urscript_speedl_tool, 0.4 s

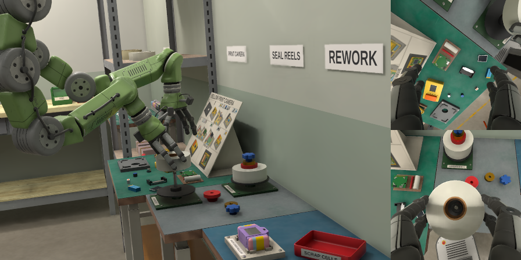R -96 349 1458, 49 86 17, 32 0 -95, 95, tips 19 -57 147, 18 54 147, -18 55 147, -18 -57 147. L -91 319 1662, 0 100 -1, -69 0 -73, 126, tips 18 74 147, 18 -74 147, -18 -74 147, -18 74 147. Base. Camera 485, -1 18 98, 100 8 0

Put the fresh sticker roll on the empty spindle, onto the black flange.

speedl(in_tool([-0.054, 0.004, 0.091, 0.00, 0.00, 0.00]), a=5) # right
rq_move(94) # right
set_thumb([0.000, 0.000, 0.000]) # right
set_index([0.000, 0.000, 0.000]) # right
set_middle([0.000, 0.000, 0.000]) # right
set_ring([0.000, 0.000, 0.000]) # right
speedl(in_tool([0.000, 0.000, 0.000, 0.00, 0.00, 0.00]), a=5) # left
rq_move(0) # left
set_thumb([0.000, 0.000, 0.000]) # left
set_index([0.000, 0.000, 0.000]) # left
set_middle([0.000, 0.000, 0.000]) # left
set_ring([0.000, 0.000, 0.000]) # left
set_base([0.000, 0.000, 0.000])
